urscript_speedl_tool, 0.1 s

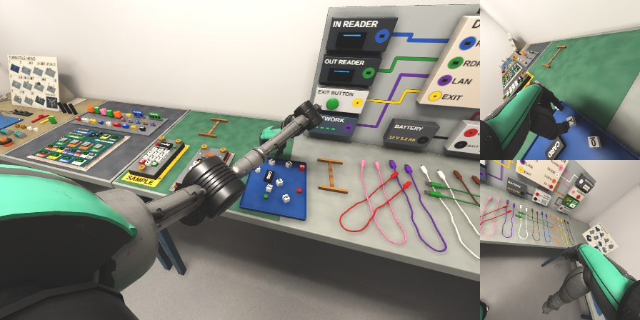R 478 143 -78, -1 100 0, 79 1 61, 96, tips 15 -12 123, 21 106 124, 4 106 125, -13 107 122, -28 104 102. L 105 445 578, -3 100 4, 74 5 -67, 16, tips 15 -25 125, 15 -68 125, 6 -44 74, -10 -40 66, -22 -39 60. Base. Camera 505, -2 64 77, 100 3 0

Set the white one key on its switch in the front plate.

speedl(in_tool([0.000, 0.000, 0.000, 0.00, 0.00, 0.00]), a=5) # right
rq_move(0) # right
set_thumb([0.000, 0.000, 0.000]) # right
set_index([0.000, 0.000, 0.000]) # right
set_middle([0.000, 0.000, 0.000]) # right
set_ring([0.000, 0.000, 0.000]) # right
set_little([0.000, 0.000, 0.000]) # right
speedl(in_tool([-0.001, 0.007, 0.022, 0.00, 0.00, 0.00]), a=5) # left
rq_move(212) # left
set_thumb([0.000, 0.000, 0.000]) # left
set_index([0.000, 0.000, 0.000]) # left
set_middle([0.000, 0.000, 0.000]) # left
set_ring([0.000, 0.000, 0.000]) # left
set_little([0.000, 0.000, 0.000]) # left
set_base([0.000, 0.000, 0.00])
